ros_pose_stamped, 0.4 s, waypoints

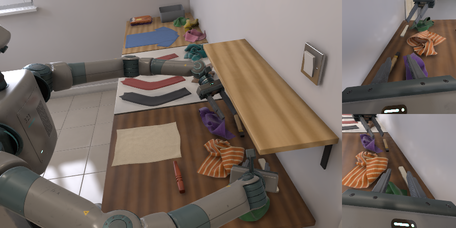R 842 -158 826, 38 79 -49, 90 -44 0, 51. L 828 157 827, 32 -81 -49, -93 -37 0, 51. Base. Camera 564 -809 1528, 2 83 -56, 99 -10 -11
right_pose: {position: {x: 0.8419, y: -0.1576, z: 0.8264}, orientation: {x: -0.732, y: -0.457, z: -0.428, w: 0.270}}
right_gripper: {position: 0.0512}
left_pose: {position: {x: 0.8284, y: 0.1573, z: 0.8273}, orientation: {x: 0.715, y: -0.484, z: 0.418, w: 0.283}}
left_gripper: {position: 0.0512}
base: {forward: 0.0000, left: 0.0000, turn_left: 0.000}

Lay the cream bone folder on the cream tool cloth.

right_pose: {position: {x: 0.8772, y: -0.1565, z: 0.8120}, orientation: {x: -0.758, y: -0.471, z: -0.383, w: 0.238}}
left_pose: {position: {x: 0.8625, y: 0.1558, z: 0.8132}, orientation: {x: 0.739, y: -0.501, z: 0.374, w: 0.250}}
